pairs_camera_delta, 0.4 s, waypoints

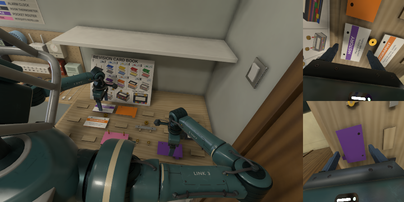R 97 220 747, -6 76 65, 12 -64 76, 88. L -301 17 939, -6 75 66, -11 65 -75, 88. Base. Camera 700, 6 -76 -65

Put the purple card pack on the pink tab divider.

L: position x=-1 y=+18 z=+16 | base forward=+0 left=+0 turn_left=+0.0
